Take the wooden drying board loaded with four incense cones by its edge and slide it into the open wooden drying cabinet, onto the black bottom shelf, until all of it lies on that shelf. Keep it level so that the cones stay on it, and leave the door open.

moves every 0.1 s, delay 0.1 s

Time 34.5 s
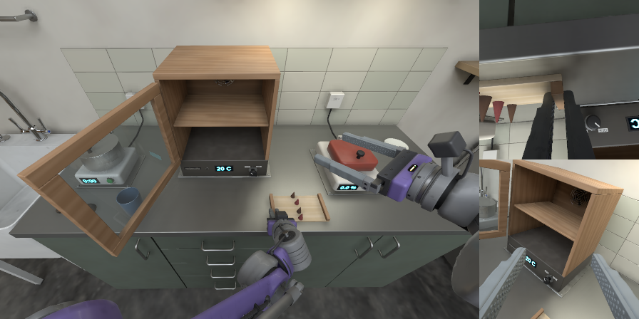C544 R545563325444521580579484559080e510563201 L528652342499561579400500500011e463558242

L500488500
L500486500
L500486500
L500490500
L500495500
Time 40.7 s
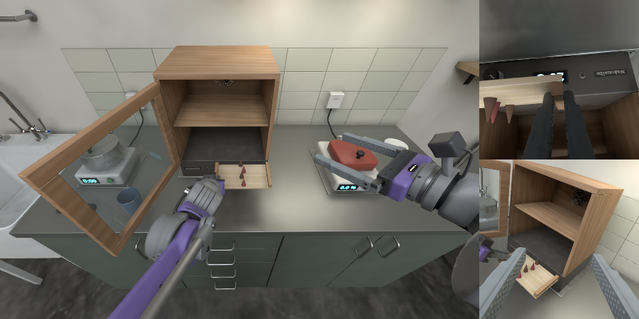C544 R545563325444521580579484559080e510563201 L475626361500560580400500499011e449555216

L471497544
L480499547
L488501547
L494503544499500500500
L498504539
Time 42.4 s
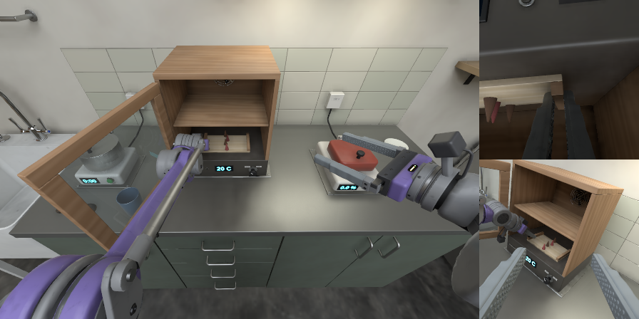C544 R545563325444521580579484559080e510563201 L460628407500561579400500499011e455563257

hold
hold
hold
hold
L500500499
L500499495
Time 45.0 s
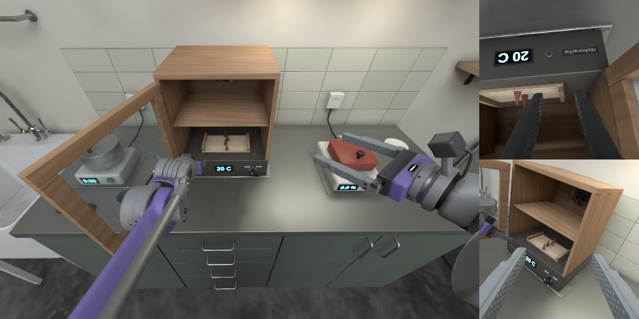C544 R545563325444521580579484559080e510563201 L460618370500561579400500499038e452554220

hold
hold
hold
hold
hold
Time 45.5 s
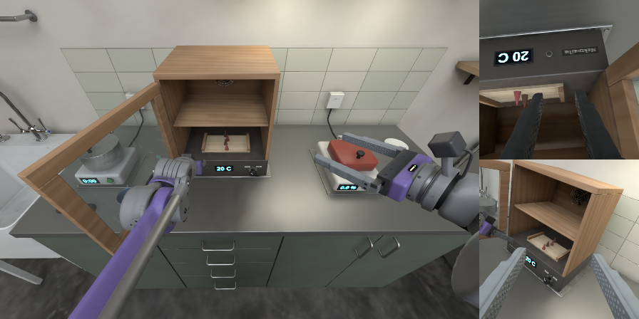C544 R545563325444521580579484559080e510563201 L460618370500561579400500499038e452554220

done
